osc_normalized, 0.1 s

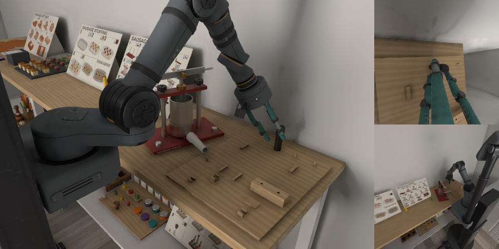R 636 -233 71, 37 -38 -85, 59 -61 53, 46. Base. Camera -152 -612 546, 62 62 -47, 71 -71 0

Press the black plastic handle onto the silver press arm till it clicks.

[0.001, 0.000, -0.005, 0.000, 0.000, 0.000, 0.91, 0.000, 0.000, 0.000]
